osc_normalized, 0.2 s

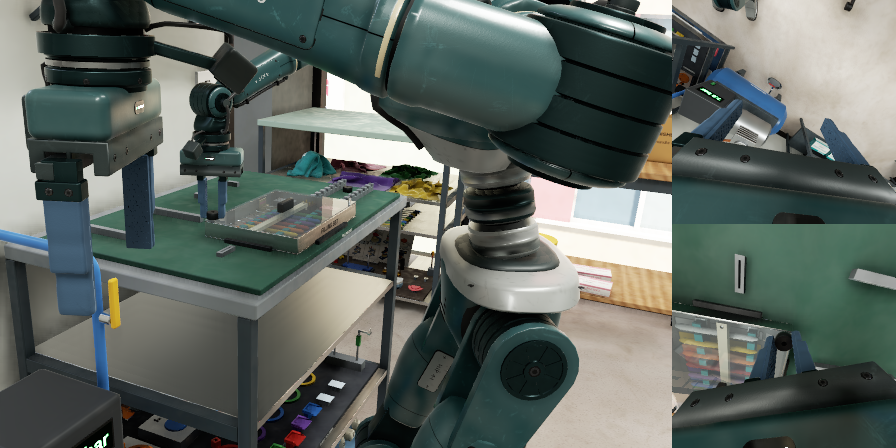R 446 -262 904, 0 0 -100, 100 3 0, 23. L 360 478 1089, 0 0 -100, 0 100 0, 110. Base. Camera 203 885 1251, 1 -95 -30, -100 -2 4

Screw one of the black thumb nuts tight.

[0.001, 0.000, -0.004, 0.000, 0.001, -0.685, 0.63, 0.000, 0.000, 0.000, 0.000, 0.000, 0.000, -1.00, 0.000, 0.000, 0.000]
